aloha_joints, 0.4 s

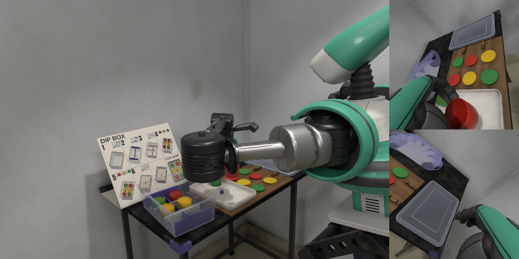R joints -31 57 64 140 74 -85 18, 354 -386 999, 1 0 -100, 100 1 1, 96, tips 15 -12 123, 21 106 124, 4 106 125, -13 107 122, -28 104 102. L joints 98 66 -89 125 88 -54 5, 441 115 952, 0 0 -100, -57 82 0, 47, tips 15 -17 124, 24 -79 125, 6 -79 125, -10 -41 57, -21 -40 52. Torso joints 224. Base. Camera -221 845 1341, 74 -62 -24, -65 -76 -5
[1.715, 1.148, -1.548, 2.176, 1.532, -0.942, 0.084, 0.49, 0.015, -0.017, 0.124, 0.024, -0.079, 0.125, 0.006, -0.079, 0.125, -0.010, -0.041, 0.057, -0.021, -0.040, 0.052, -0.549, 0.992, 1.114, 2.439, 1.291, -1.488, 0.321, 1.00, 0.015, -0.012, 0.123, 0.021, 0.106, 0.124, 0.004, 0.106, 0.125, -0.013, 0.107, 0.122, -0.028, 0.104, 0.102, 0.224, 0.000, 0.000, 0.000]

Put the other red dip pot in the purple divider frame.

[1.659, 1.373, -1.491, 2.095, 1.748, -0.973, -0.290, 0.33, 0.015, -0.030, 0.122, 0.023, -0.072, 0.124, 0.006, -0.071, 0.123, -0.010, -0.042, 0.056, -0.022, -0.041, 0.051, -0.549, 0.993, 1.115, 2.440, 1.291, -1.489, 0.322, 1.00, 0.015, -0.012, 0.123, 0.021, 0.106, 0.124, 0.004, 0.106, 0.125, -0.013, 0.107, 0.122, -0.028, 0.104, 0.102, 0.224, 0.000, 0.000, 0.000]
